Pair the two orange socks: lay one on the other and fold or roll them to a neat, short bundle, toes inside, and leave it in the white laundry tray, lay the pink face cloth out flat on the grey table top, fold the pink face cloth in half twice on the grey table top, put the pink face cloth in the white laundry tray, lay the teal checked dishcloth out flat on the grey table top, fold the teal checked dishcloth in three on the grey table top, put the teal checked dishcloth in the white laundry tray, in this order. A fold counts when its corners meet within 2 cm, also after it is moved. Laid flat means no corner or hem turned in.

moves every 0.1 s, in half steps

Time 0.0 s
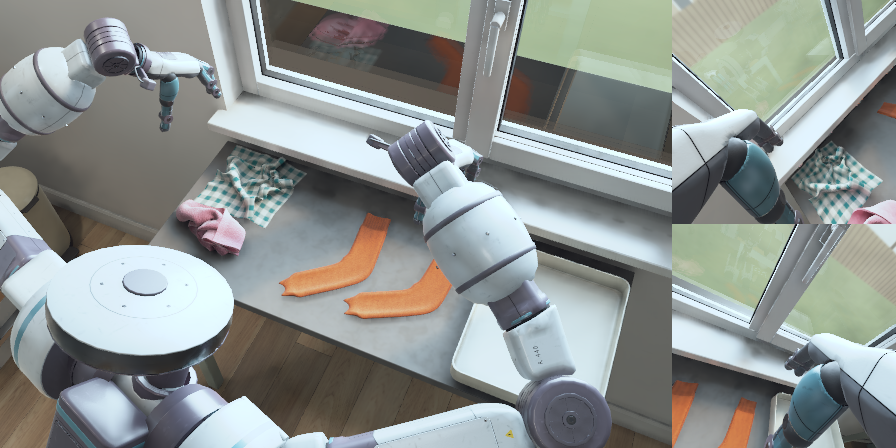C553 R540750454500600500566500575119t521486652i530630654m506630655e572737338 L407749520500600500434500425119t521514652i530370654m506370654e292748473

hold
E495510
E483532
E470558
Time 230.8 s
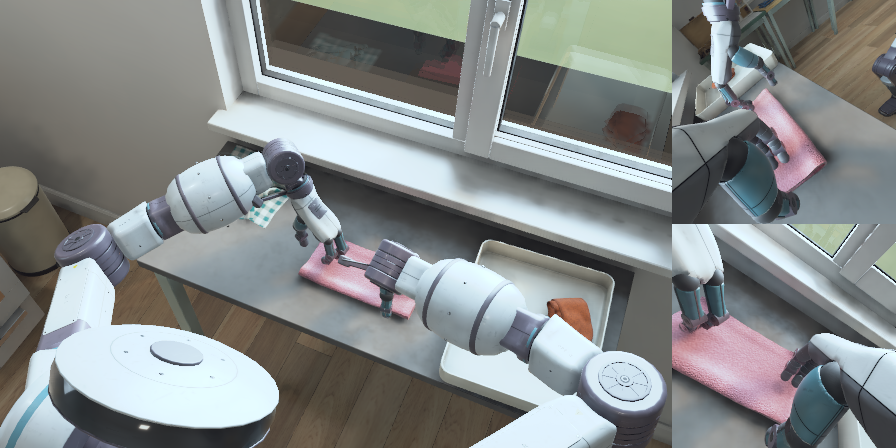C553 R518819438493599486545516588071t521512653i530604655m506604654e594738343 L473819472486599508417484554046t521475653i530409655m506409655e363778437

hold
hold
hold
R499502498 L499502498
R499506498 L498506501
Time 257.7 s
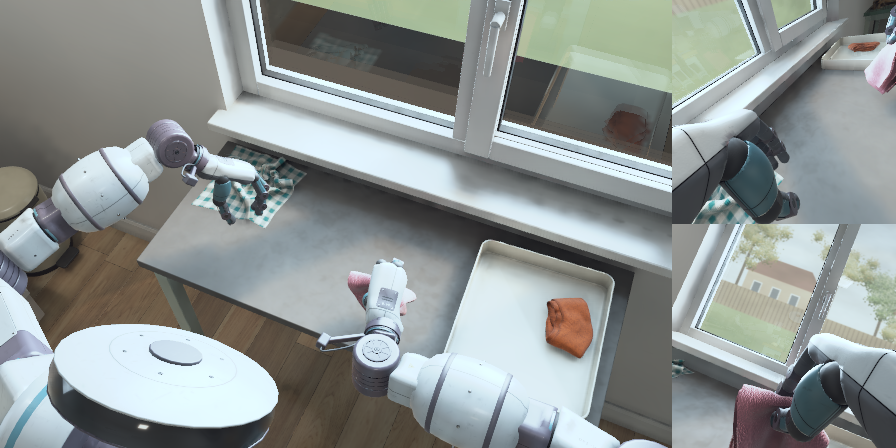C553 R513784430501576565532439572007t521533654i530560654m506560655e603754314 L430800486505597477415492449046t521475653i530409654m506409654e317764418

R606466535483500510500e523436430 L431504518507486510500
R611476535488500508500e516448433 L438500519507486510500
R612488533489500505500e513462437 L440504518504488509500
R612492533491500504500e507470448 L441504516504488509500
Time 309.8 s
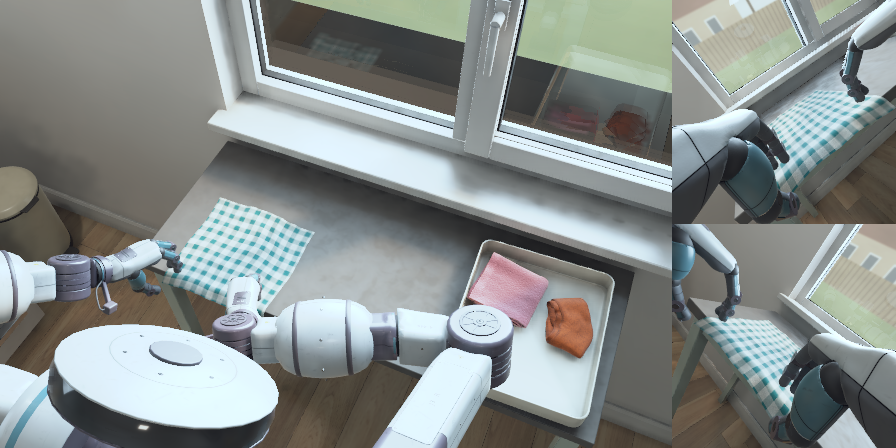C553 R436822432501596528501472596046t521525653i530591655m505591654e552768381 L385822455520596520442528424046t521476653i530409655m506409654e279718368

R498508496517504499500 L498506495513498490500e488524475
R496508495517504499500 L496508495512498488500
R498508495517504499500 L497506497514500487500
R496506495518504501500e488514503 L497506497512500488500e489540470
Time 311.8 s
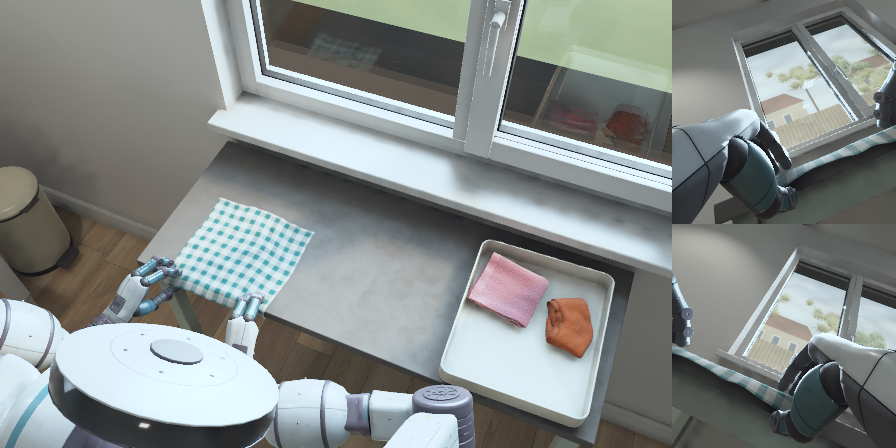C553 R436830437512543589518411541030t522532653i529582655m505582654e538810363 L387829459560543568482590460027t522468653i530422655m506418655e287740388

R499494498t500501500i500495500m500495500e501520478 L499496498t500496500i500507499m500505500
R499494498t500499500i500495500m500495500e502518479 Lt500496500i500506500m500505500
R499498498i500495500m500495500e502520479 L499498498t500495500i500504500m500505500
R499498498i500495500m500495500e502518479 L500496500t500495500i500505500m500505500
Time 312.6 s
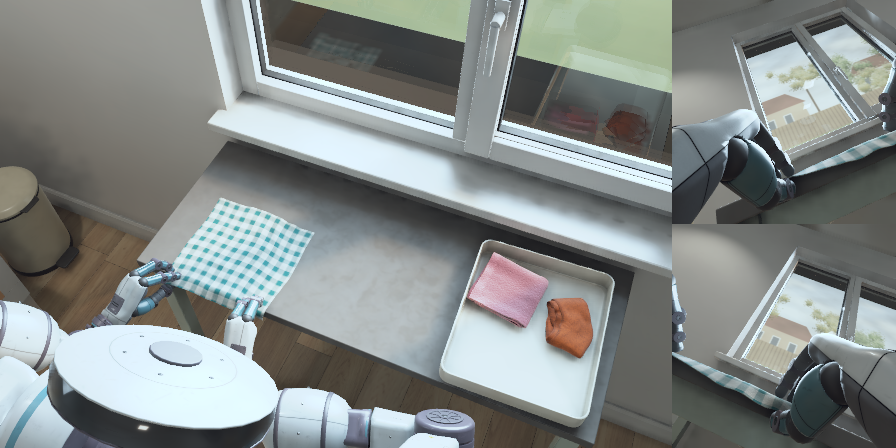C553 R436828436512543589518410541019t522531653i529570655m505571656e538817354 L387827458559543568482590460005t522458653i530434656m506430655e286740386

R499498498i500494500m500493499e498518477 Lt499495500m500506500
R498498496i500494500m501498499e497518479 L499498498t499494500i500504499m500506500
R498498496i500494499e499512487 L499498498t500493499m500507499
R499498498t500506499i500497498m501495498e500504496 L498498496t500492499
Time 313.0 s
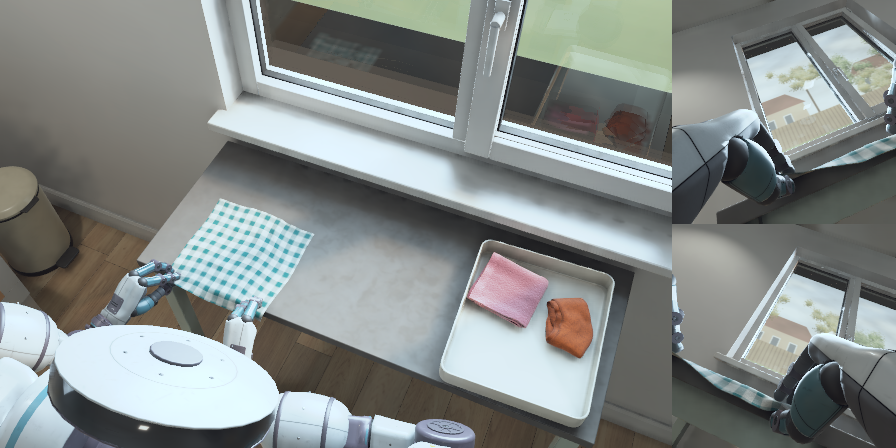C553 R436827435512543589518410541015t522532653i530564655m506569655e538821350 L387826458559543568482590460000t521454654i530435656m506435656e285740385

R497496499t500511498i500494497m500494498 L497498499t500495499i499505498m500503498
R497496499t501515497i500492497m500493498 L497498499t500492497i499508497m500504497
Rt501513497m500494498 L499498498t501486495i499511496m500506497
R499498498t501510498i500493498m500495498 L499496498t502481494i499512496m500506498
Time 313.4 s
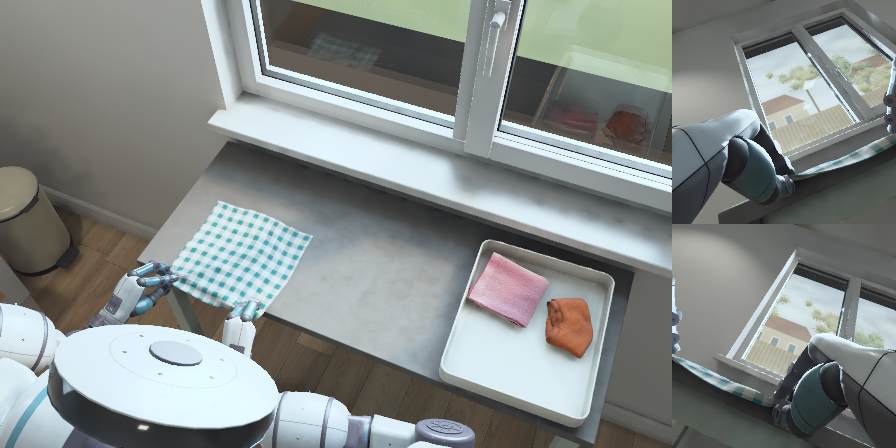C553 R435826435512543589518410541000t522541652i530561654m506563654e538820351 L386826457559543568482590460000t521454654i530438654m506439654e285740383

Rm500495498
Rt501510497i499492497
Rt501511497i499491497m500495499
hold
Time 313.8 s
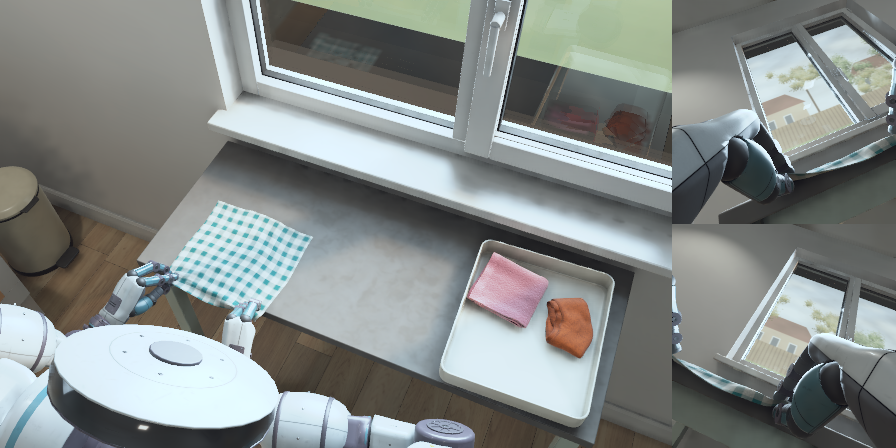C553 R435826435512543589518410541000t521542652i530560654m505562654e538820351 L386826457559543568482590460000t521453654i530437655m505439654e284740383

hold
Rt501512497i499491496m501494498
Re501494506
Rt501513497e503478527
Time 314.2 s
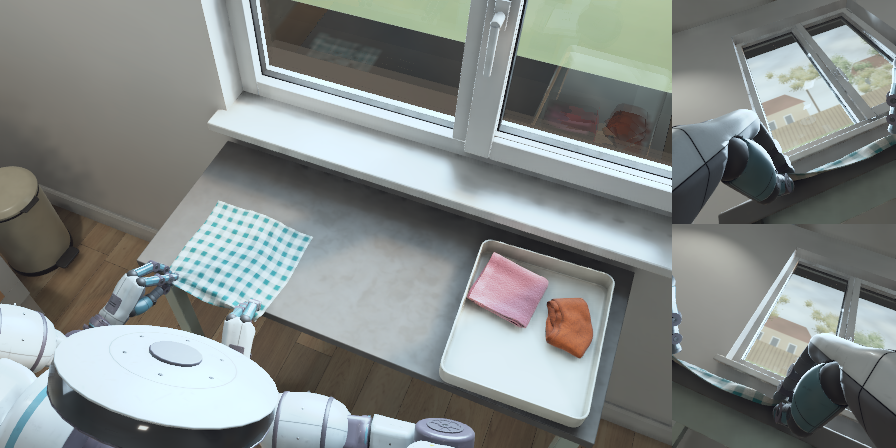C553 R435826435512543589518410541000t521542652i529561654m506561655e538820351 L386826457559543568482590460000t521453654i530437655m505439654e284740383

Re504460547
Re503452556
Re500450557
R501502502e497448556
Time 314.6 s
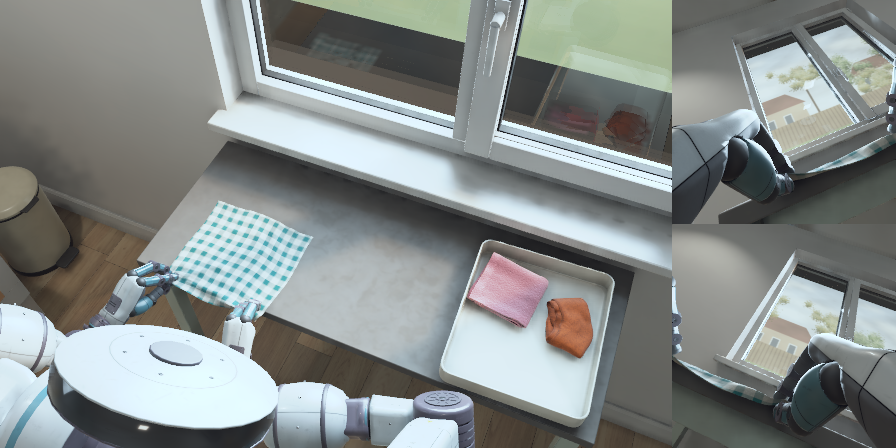C553 R435826435512543590518410540000t521543652i529562654m506561655e538811361 L386826457559543568482590460000t521453654i530437655m505439654e285740383

Re494448555
Re493452547
hold
R501502502
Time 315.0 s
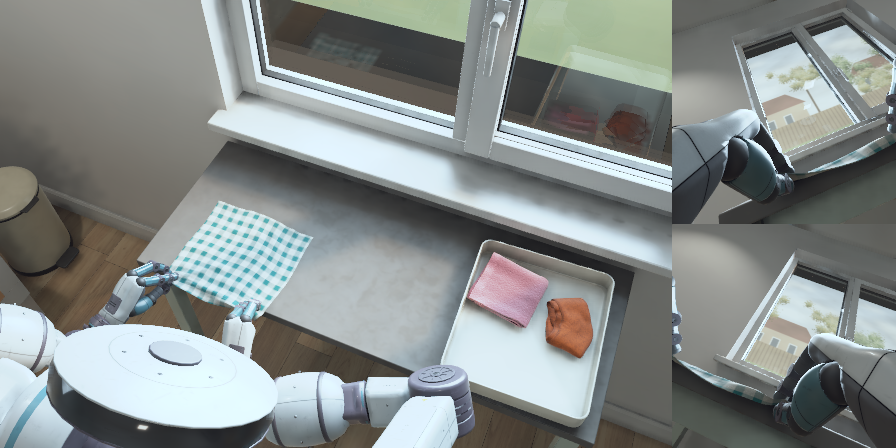C553 R435826435512543590518410541000t521543652i529562654m506561655e537802370 L386826457559543568482590460000t521453654i530437655m505439654e285740383

hold
R501502502
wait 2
R502488505491500504500e507506490 L502486505493500503500
R505468511482502508500e516518477 L505468511482500508500e467490427
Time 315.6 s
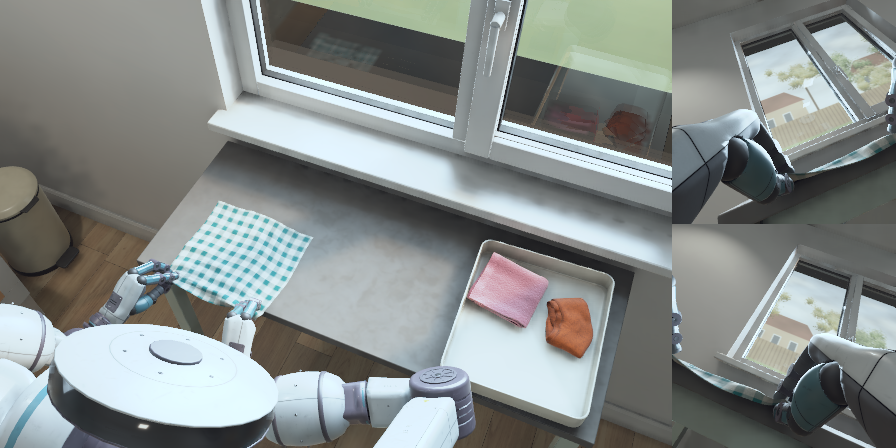C553 R436825436512547588519412544000t521543652i529562654m506560654e538803369 L387824458559546567481588457000t521453654i530437655m505439654e284740381

R510450522477500513500e524528461 L510448522474502510500e464482415
R519440533474500516500e527520463 L518440534472502511500e474476433
R531434554473498517500t501510497i500490496e531490486 L527432556468502512500e486476460
R535432568469496519500t501511497e535466508 L531432569465502514500
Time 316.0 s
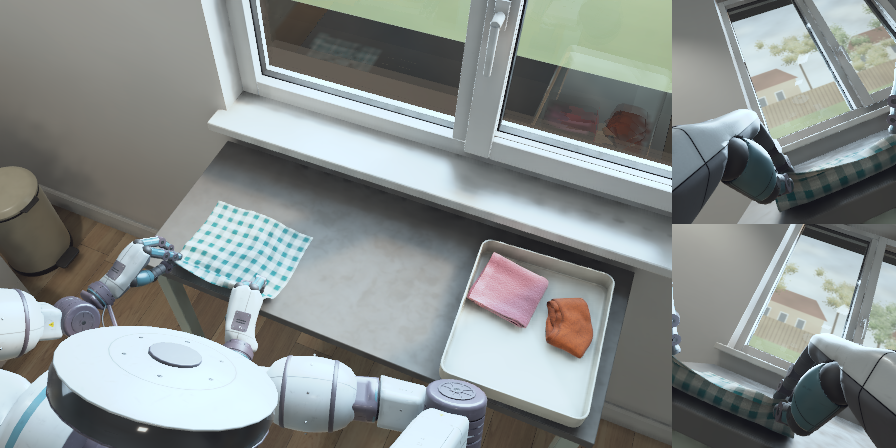C553 R440813443506564577528425560000t521543652i530562654m506558654e543806364 L391813466555563555474575439000t521452654i530436655m505439654e278735368

R532438565473496517500i500489496e531460515 L530436566467504510500e499484498
R525448550476498515500i499489496e522466514 L526444552475504507500e504482514
R524454542480498514500t501512497e517470512 L523454545477502508500e509478524
R519462537483498512500t501511497i499492497m500498499e514474511 L520460539481500506500e511480528
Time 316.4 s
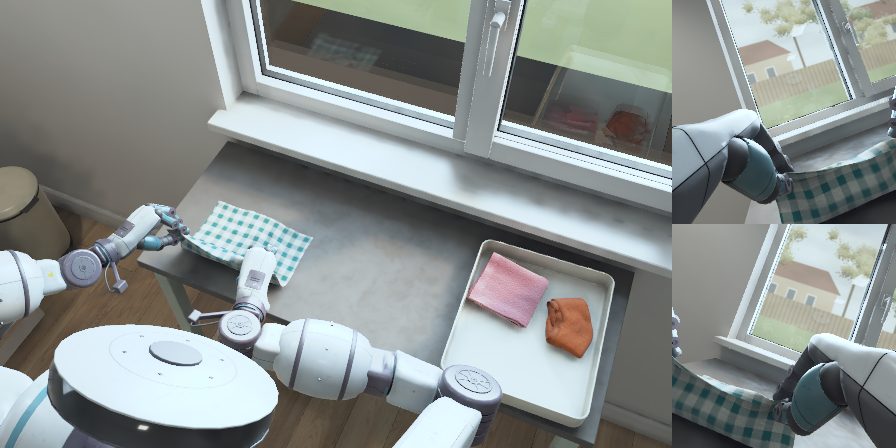C553 R445803453497576565534440572000t521543653i530561654m506558653e548798367 L396803476552576540468561427000t521452654i530436655m505439654e279732370

R517468532488498508500t501512496i499491496 L519468531485502505500t502485495i499512495m501503498e512484525
R513476525490500507500t501511497i499492497 L514476526489500505500t502486496i500511496
R512478521490500507500t501506499i499494498m500499500 L511478524491500504500t501491497i500508497m501501499
R511480519490500507500t501504499i500495498m501500500 L510478522490500502500
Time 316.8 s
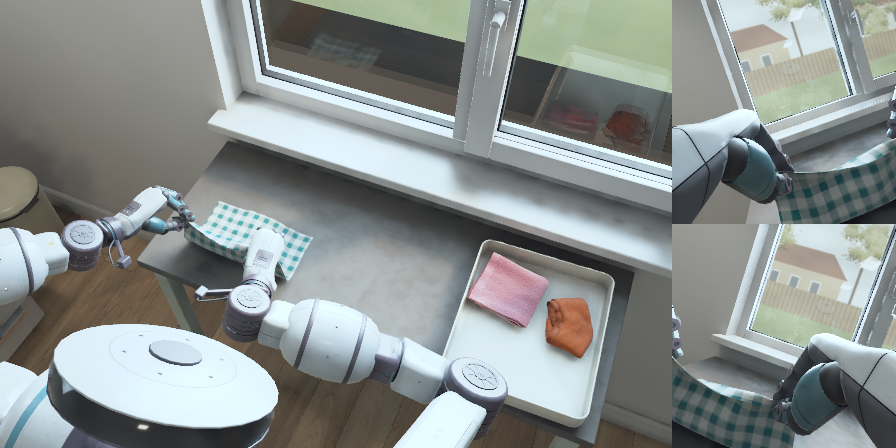C553 R447799458493581559536447577000t521543653i530561654m506558654e549794368 L398798481549580533466553423000t521452654i530436655m506439654e281729375

R512478521492498506500t501505499i500495498 L511478524488500503500
R511478524492498506500m500500499 L511478524488500503500
R513480523491498504500 L511480524489500505500
R513484523489500505500e505482511 L512480525491500504500
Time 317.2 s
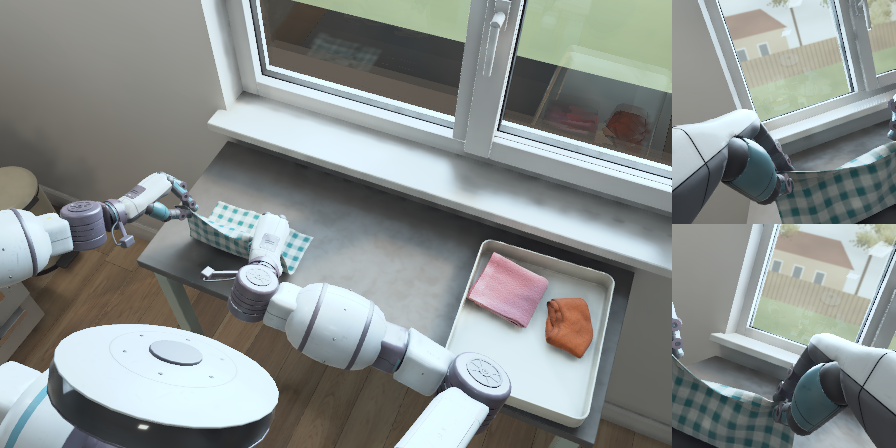C553 R449795462489584553537454581000t521542653i530559654m506559653e550792370 L400794486547584526464546419000t521452653i530436655m506439654e283726379

R513484523490500507500e505482511 L512482525490500502500
R511486524490500507500e504484509 L512482527490500502500
R513484523490500507500 L512482525488502503500
R513486523490498507500 L512484525489500505500
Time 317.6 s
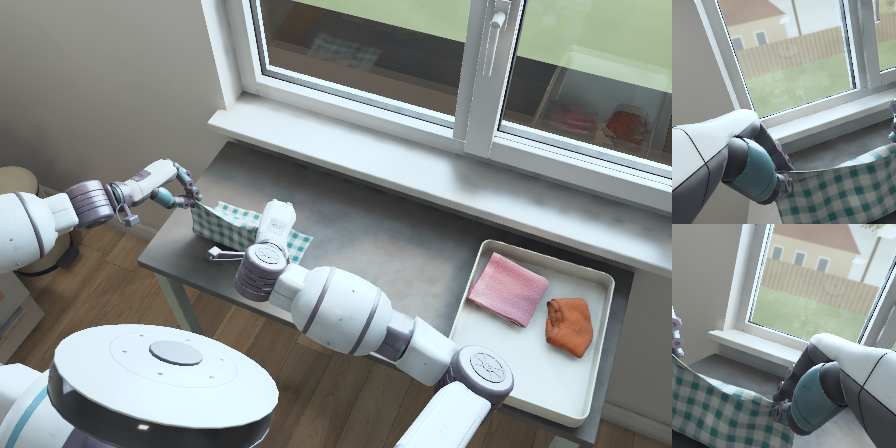C553 R452792467485587546539462584000t521541653i530559654m506559653e551788372 L403791491545587519462538416000t521452653i530436655m506439654e285728384

R515488528490498507500 L514488531487500506500
R526498552480500509500 L523498555480500509500
R536512574474500514500e499478516 L536514578472502511500
R540534583472500515500t501507498 L543540586470502511500t501490497i499509497m500502499
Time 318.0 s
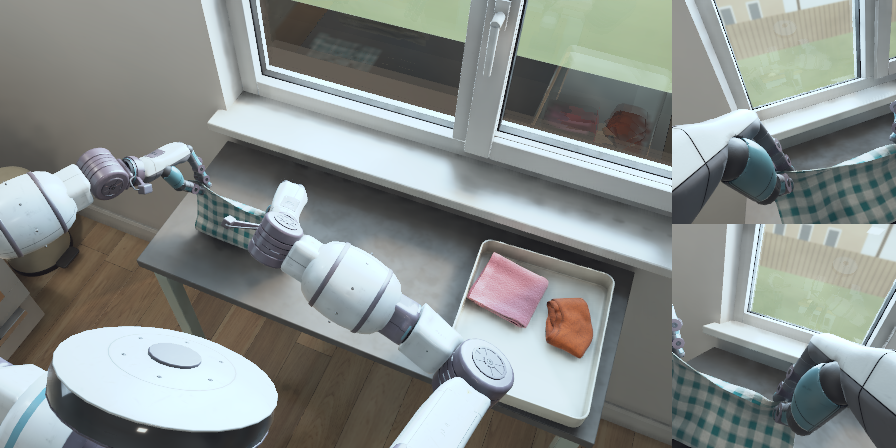C553 R457793477478592533541478589000t521541653i530559654m506559653e550785374 L408792502540591505460522411000t521452653i530436655m506439654e291744394

R543552579474500514500t501509498i499495498m500499500 L542558582475500512500t501489497i499510497m500503499
R540560574475500512500t501510497i499494498e494484511 L539564577477498513500t502487496i499511496
R539560570476500511500t502512497i499493498m500498500e492478517 L536562574477498513500t502486496i499511496
R537558571479500512500t502513496i500492497m500498499e484484518 L536564574477498513500t502484495i499512495m500504498
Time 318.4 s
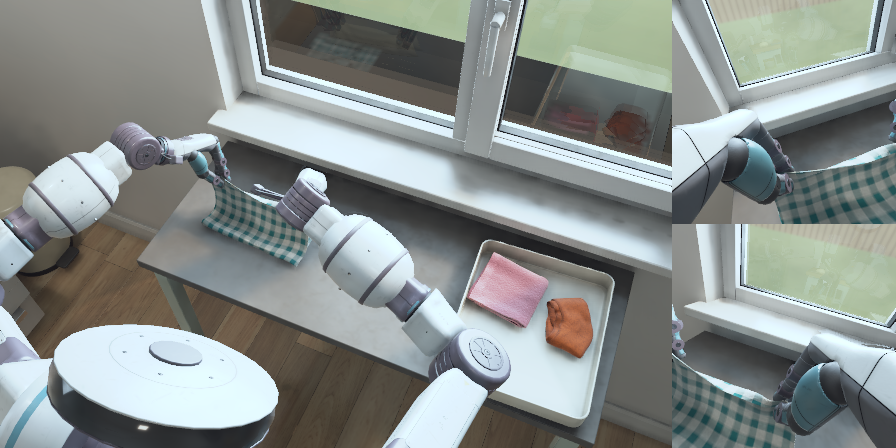C553 R464805492471594516541498591000t521542653i529560654m506558654e549782377 L416804516533593487458503409000t521452654i530437655m506439654e310764411

R536564569479500512500t502514496m500497499e473498519 L536568574479498512500i499513495
R535560563480502509500e470498520 L532564567481500511500
R528554551482502508500i499491496e470498520 L525558555483500510500
R520546539485500507500e473498517 L517548543487498510500
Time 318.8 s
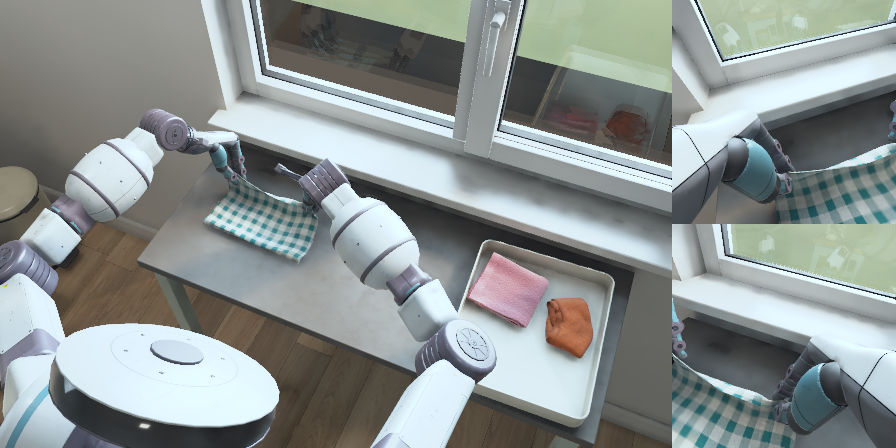C553 R470817503464593502541514590000t521543653i530561654m506557654e543781381 L422817528527592473458486410000t521452654i531437655m506439654e329772424

R514534526491500504500e479500512 L511534528493498508500
R503506503502502499500e499502498 L500506504502498504500
R491478480513502494500 L489476481514498496500t502486496i499511496
R480458461524500489500t501508497i499492497m501500499 L478454462524498491500t501490497i499508497m500502499
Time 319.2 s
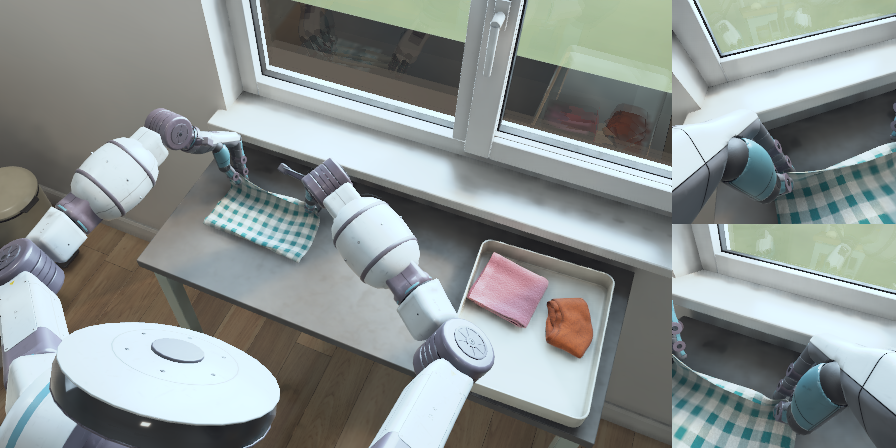C553 R470817503465594505542511590000t521544653i530561654m506558654e542781382 L422816528527593477459489409000t521452654i531437655m506439654e332773425

R478456451531500486500t501504499i499495498m500501500 L472450449531500486500t501491497
R474468448533500485500t501506499i499494498 L473458444533500485500t501489497i499508497
R475482450533500485500t501508498i499493497m500499499e521538464 L473472444532500483500t502487496i499509497m501502499
R474498448532498483500t502509497i499492497e514546463 L472492443534500482500t502485496i499509497m501503499
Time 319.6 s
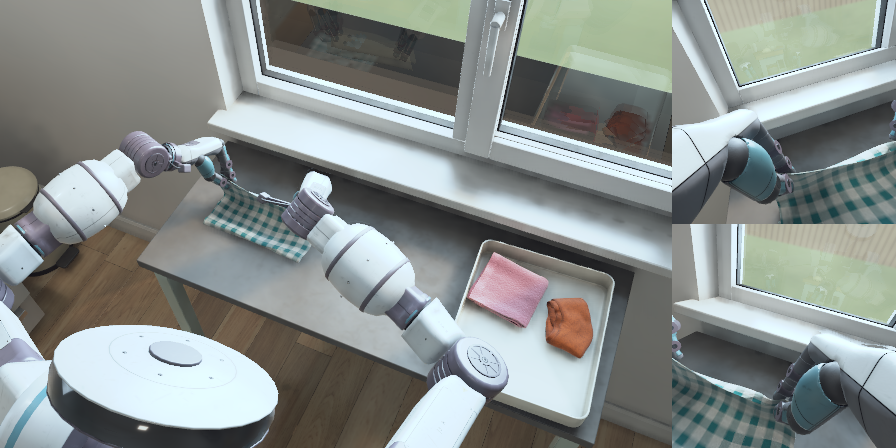C553 R465810494475593527542485590000t521544653i530562655m506559653e548786375 L417809518536593498459514410000t521453654i531438655m506439654e312769412

R473510446532498483500t502510497i499491497m501498499e513546461 L470508439532500483500t502484495i498510496m501503498
R472520447531500486500t502511497i499489496m500497499e509544463 L470522439530500484500t502483494i498512495m500504498
R474528448527500488500t502512496 L472528443528500485500
R477532455524500489500 L476534452523500487500
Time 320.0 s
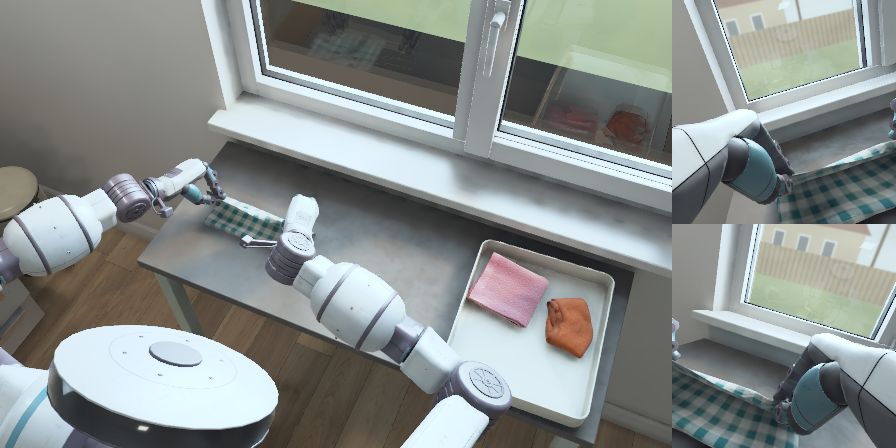C553 R460814484483587546538463585000t521543653i529561654m506558653e550795367 L411813507545587518462537415000t520454654i529439654m506440654e297761397

R483526468520500491500 L483530462517502490500
R487522477516500493500m501498499 L488526473516502491500i500510496e481504467
R490522478515500493500t502510497i500493497m501499499 L489522476516500491500t502485496i500508497m501502499e485518467
R491526480516500491500t501505499i500495498m500501500 L490526478516500493500t502487496i500506498m500501499
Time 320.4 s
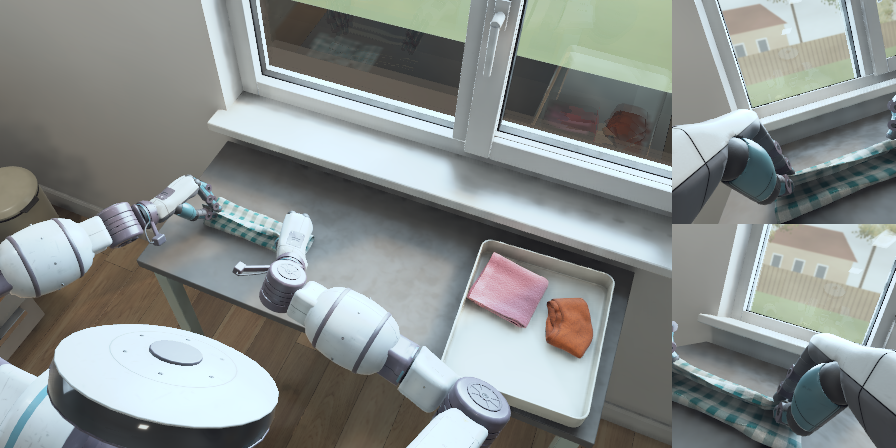C553 R458818479488582556536451579000t521542653i529560654m506558653e550802362 L409817502550582528464549421000t520454654i530439654m506440654e292761390

R490530483518500492500t501506499e498522481 L492528482516500493500t502486496i499507498
R492524488516500493500e498516486 L492526488515500493500t502484495i499509497m500503499
Re498510490 L493516494509500496500t502485496i499508497m501502499
R499506498 Lt503486496
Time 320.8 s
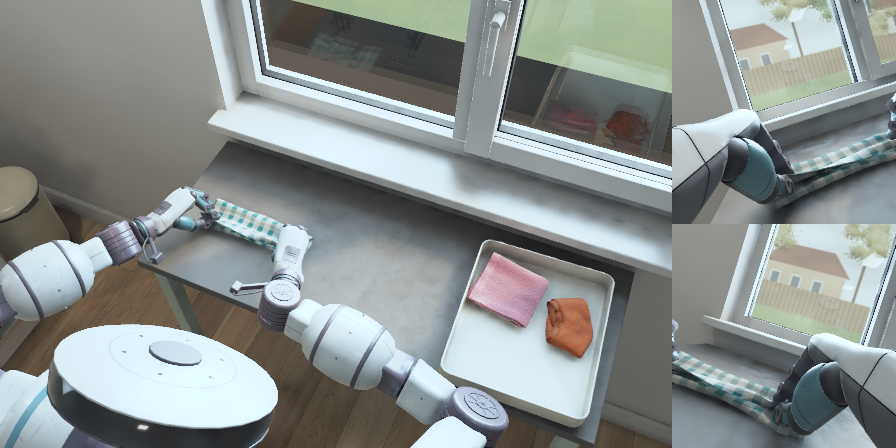C553 R457821477491577563534443575000t520542653i529559654m506559653e549806359 L408821500553577535466557425000t520453654i529439654m506440654e292773382

Lt502490497i500505498m500501500
hold
hold
hold
R500496500t502506498i500498499m500501500 L499498498t502490497i500504499m500500499
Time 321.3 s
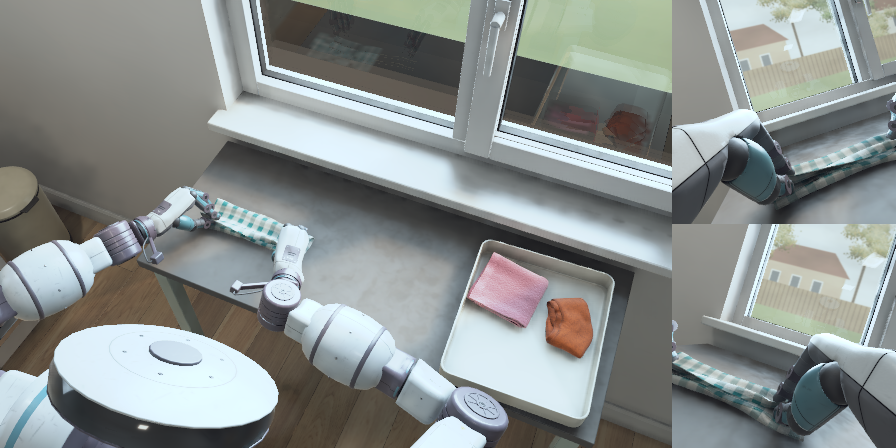C553 R457822477491577563534443575000t520542653i529559654m506559653e549806358 L408821500553577535466557425000t520455654i530440654m506440654e292773381

R499494498t501501499i501505501m500508501 L499494498t502497498i500496501m500493500
R499492498t501495500i501516502m500517502 L499492498t502507499i500485501m500483501
R499492498t501492500i500524501m500522502 L499492498t502513499i500480500m500478501
R499492498t501492500i500521500m500517500 L499494498t501514500i500482500
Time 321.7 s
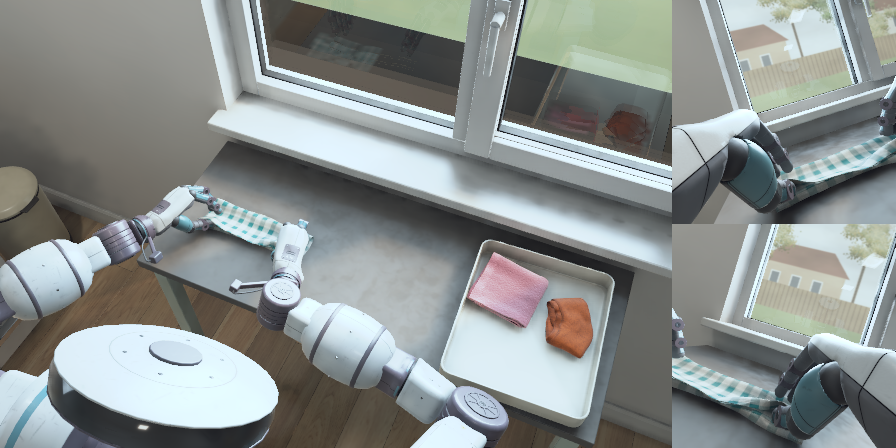C553 R457820477491577563534443575021t521536653i530576655m506578655e549805359 L408820500553577535466557425019t522462653i530423655m506421655e291772381

R499494498i500512499 L499494498t500508500i500489499
R499494498t500498500 L499492498i500496500
R499492498 L499492498i500499500
R499490494 L496490495
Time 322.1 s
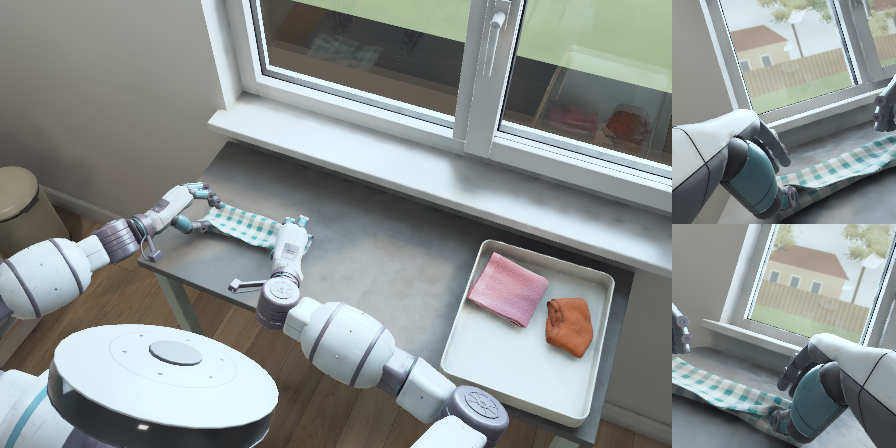C553 R457818477491577563534443575030t521533653i530583654m506583654e549805359 L408818499553577535466557425031t522467653i530416655m505416655e291771381

R499488487 L491488491
R499482474498498501500e514492496 L481482482499500503500
R501478464496496500500t500498500i500502500m500502500e522488495 L474478477496502506500t500502500i500498500m500498500
R512476464487490500500t500495500i500505500m500505500e537472494 L476476480491506515500t500505500i500495500m500495500
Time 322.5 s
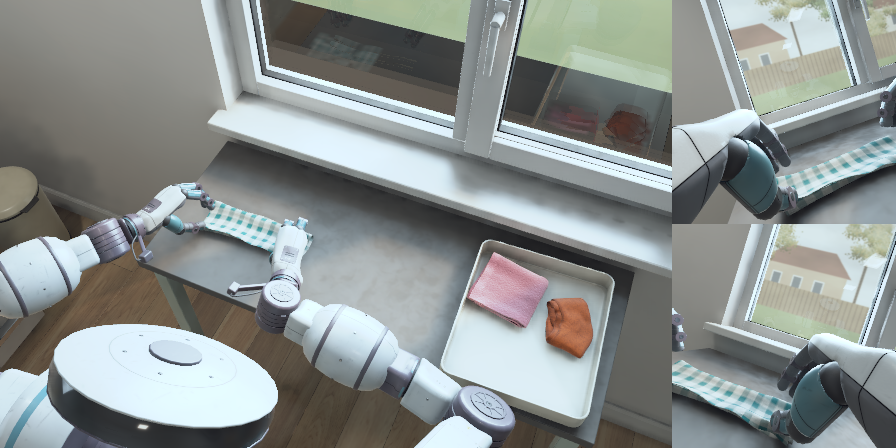C553 R457815471490579561533445577032t521532653i530585654m506584654e552804358 L403815495551579533464555425032t522468653i530415655m505415655e288765379

R519480469476484500500t500491500i500508500m500509500e548460496 L481480487488508521500t500508500i500492500m500492500
R524482480474482501500t500492500i500508500m500508500e548454498 L486484498488508521500t500508500i500492500m500492500e498372545
R519490485478484501500i500505500e540460497 L487494500489506518500e504416529
R517492488481488502500 L486492502490506518500e506454517
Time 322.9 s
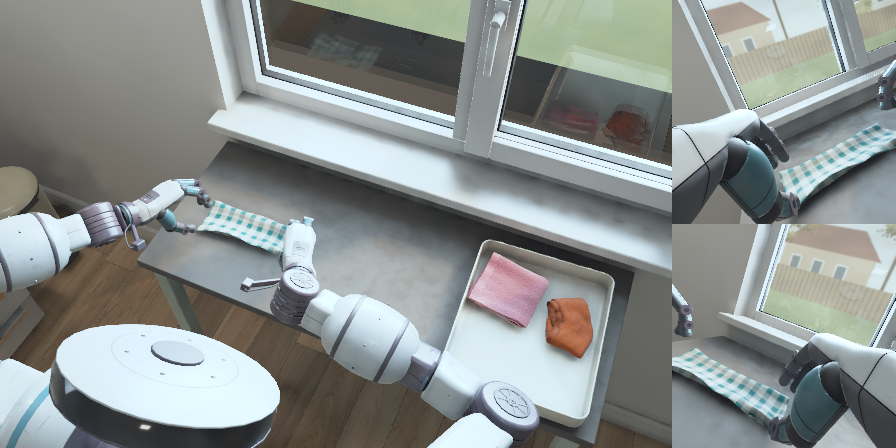C553 R461812466484587547523457587049t521523653i530593655m506593654e561796357 L400812494541588524453543423049t521477653i530407655m505407655e286742386

R516490486481488502500 L485492500491506519500e505472511
R524488485476484500500 L485492500487508524500
R529486482470478501500 L483488501485510529500
R533484481466476502500 L484490499481512531500
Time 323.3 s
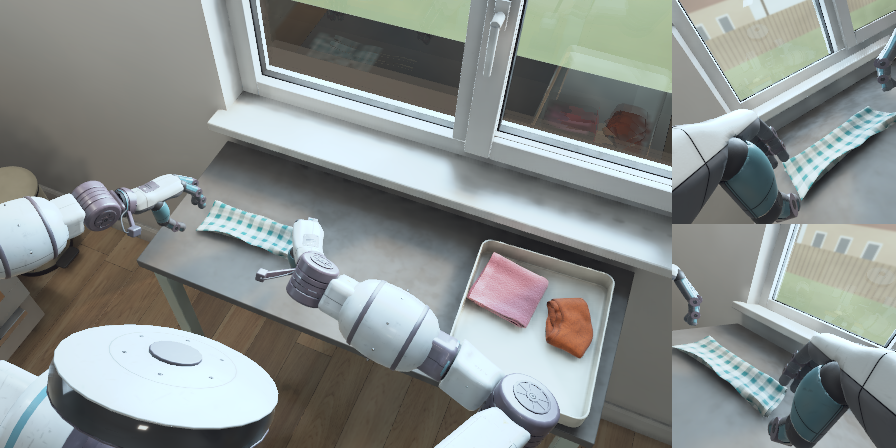C553 R465811462479594528512474596050t521523653i530593655m506593654e568787357 L396811494526596514443527423050t521477653i530407655m505407655e287740388

R531486481466476502500 L482488499482512532500
R531486481466476502500e536436501 L482490499482512532500
R528486480466476502500e530438504 L481490502482512532500
R531486481466476502500e523442507 L481490502482510532500
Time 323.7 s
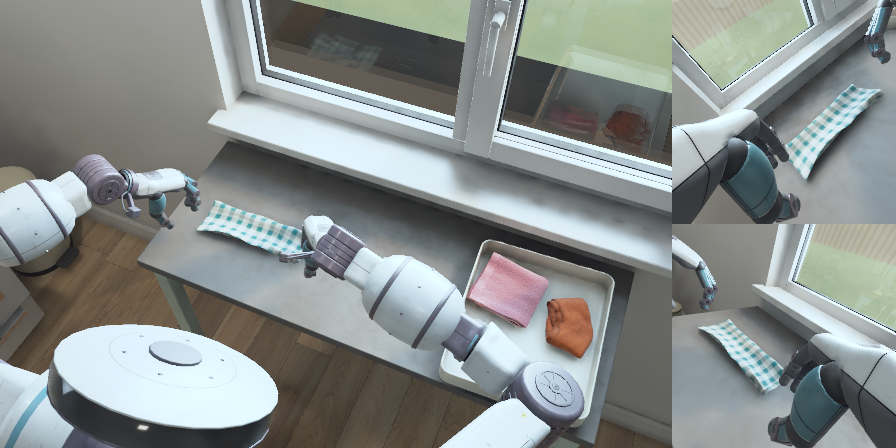C553 R471808457476597502496497600050t521523653i530593655m506593654e575775357 L391809493505600499433503426050t521477653i530407655m505407655e291750392

R526488484469478503500e516454506 L484492503485510529500
R517492490481488502500e507474506 L490494502491506519500
R507496497491496500500
hold
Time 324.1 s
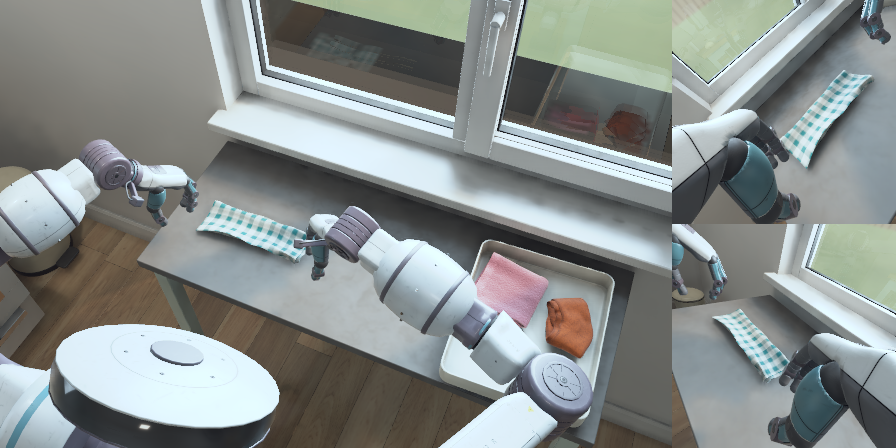C553 R474807454475596488488509599050t521523653i530593655m506593654e577769358 L389808493494600494430491429050t521477653i530406655m505406655e295757396

R500498500500500500500
R497502503 L504502500
R485504520499500494500 L516504501498500501500
R467508539498500486500 L533506505496500502500
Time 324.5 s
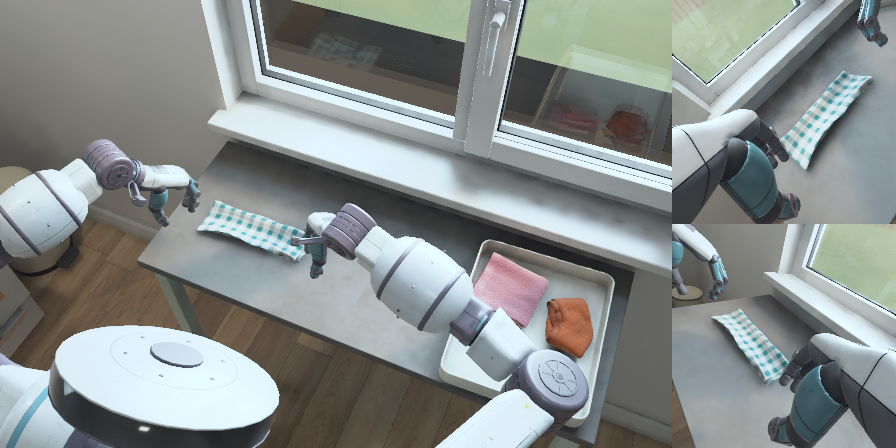C553 R472807456478597488488509599050t521523653i530593655m506593654e576769360 L391808493494600493430491429050t521477653i530406655m505406655e296759397

R444512561497498479500 L550510508495500504500
R433516575497498473500e409470599 L560512510495500504500
R431518575497500473500e401466596 L560514510495500504500
R440522567497500475500e407472580 L552518509497500503500
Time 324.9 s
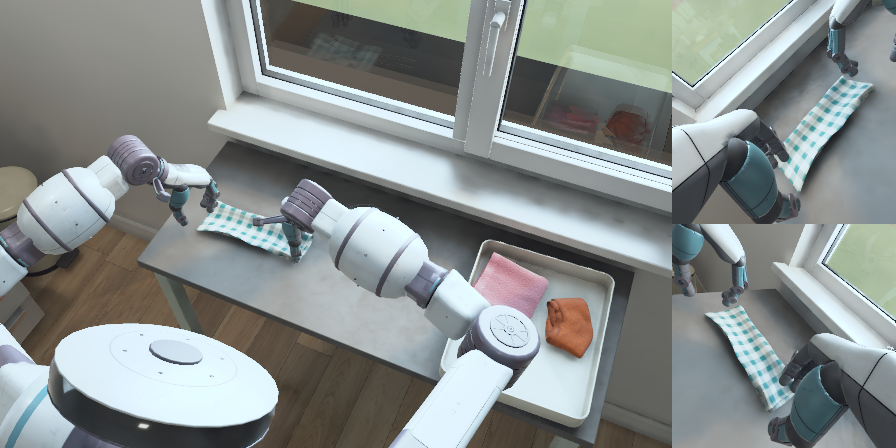C553 R460811471495599485489515598050t521523653i530593655m506593654e559763378 L402811495491599489431486429050t521477653i530406655m505406655e306769405

R458534548499500483500e429492552 L541530503497500503500
R474540529501500488500 L529540502
R491546513 L514544502
R497542503 L504540500
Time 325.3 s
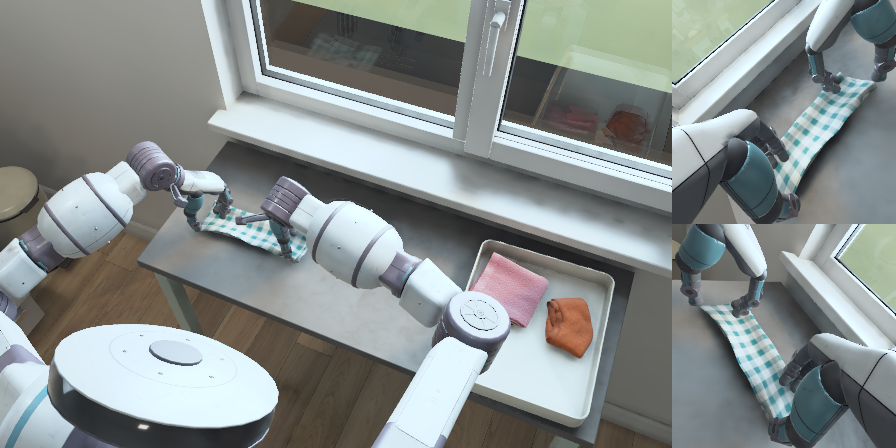C553 R456819476502599484490516598050t521523653i530593655m506593654e548764385 L407819495489599488431484429050t521477653i530406655m505406655e312775408

R500528500 L499524498
R499508498 L499508498
hold
L500500500
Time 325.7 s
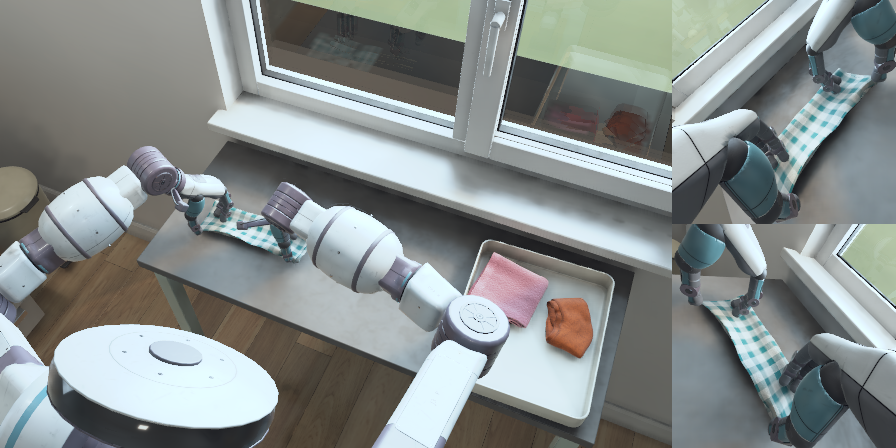C553 R456821476502599485490515598050t521523653i530593655m506593654e548766385 L407821495489599489431485429050t521477653i530406655m505406655e311776407

R500502500 L500502500
R500506500 L500506500
R500508500 L499508498
R499510498 L499510498
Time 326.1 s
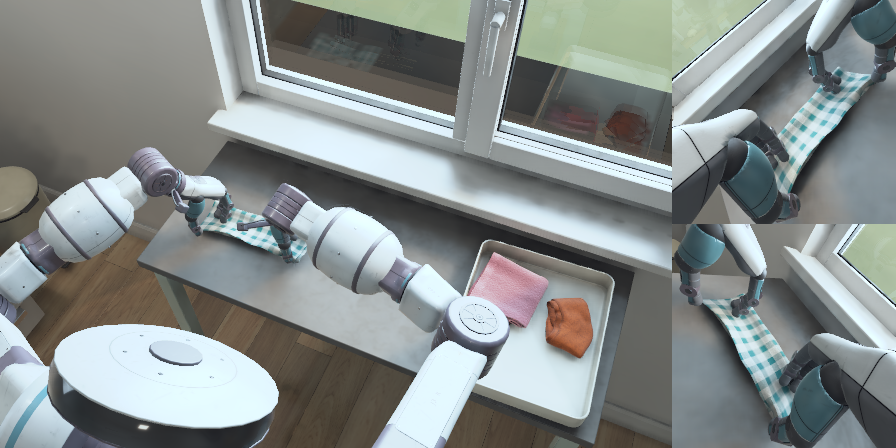C553 R456822476502599485490515598050t521523653i530593655m506593654e548766384 L407822495489599489431484429050t521477653i530406655m505406655e311776407

R501510497 L499510498
R501510497 L497510499
R502512499 L497510499
R500512500
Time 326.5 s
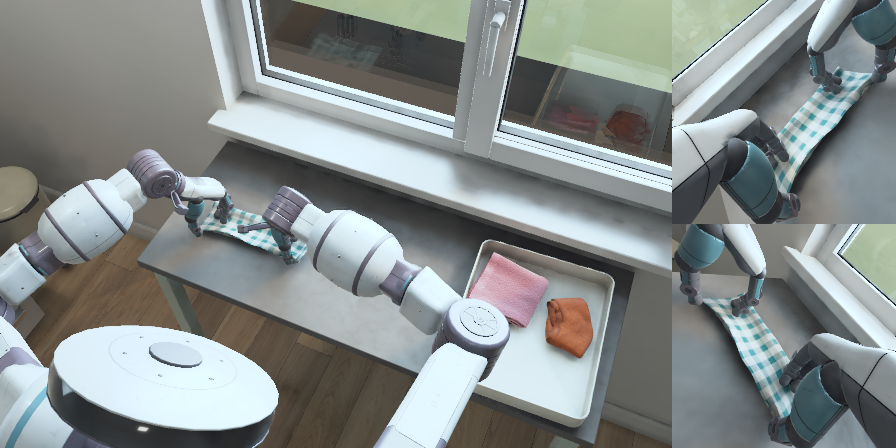C553 R456823475501599486490514599050t521523653i530593654m506593654e548767384 L407822495490599490431486429050t521477653i530406655m505407654e311777406

Lm501500500
Li499501500
L500510500
R500510496 L498510496
R500512480i500500501 L498510481497500503500
R501512460 L499512463
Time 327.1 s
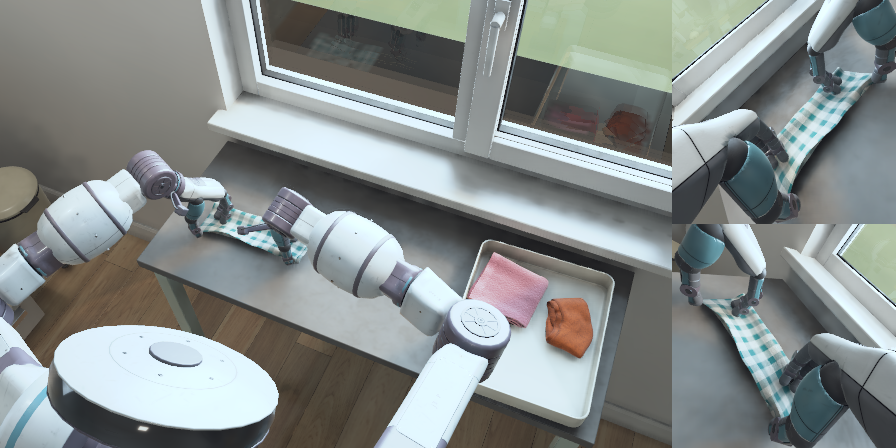C553 R455823474501599487490514599050t521523653i530594654m506593654e549768383 L407822494490599490431486429050t521477653i529407655m506407654e310776406

R501510440 L500510443i501500500
R502510427i500498500 L503510428m499500500
R501508420 L502508422
R501506420i500498500 L502508422
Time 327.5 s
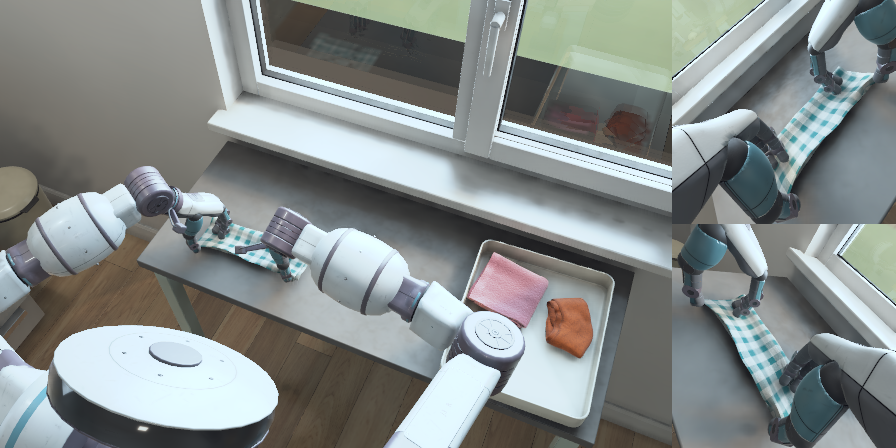C553 R455823461501599487490513599050t521523653i530594655m506593654e555770378 L407822481490599490431486429050t521477653i530407654m506407654e303772400

R501504420i500498500 L502506422
R501504420 L502506422
R501504420 L501506420
R501502420 L501504420m501499500
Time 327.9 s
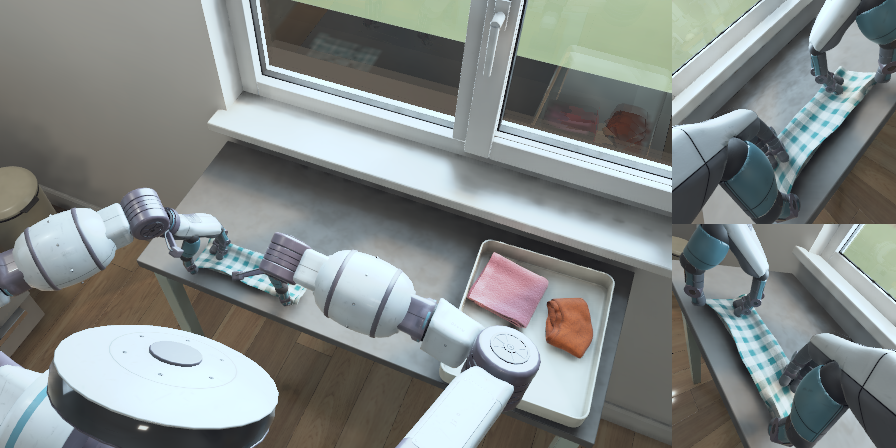C553 R456823445501599487490513599050t521523653i530593655m506593654e561773372 L408822466489599490431485429050t521477653i530407654m505407654e296764395

R501500420 L502504422m501499501
R500500423 L501502425
R501500434 L501502434i501499500
R500500447 L500502447
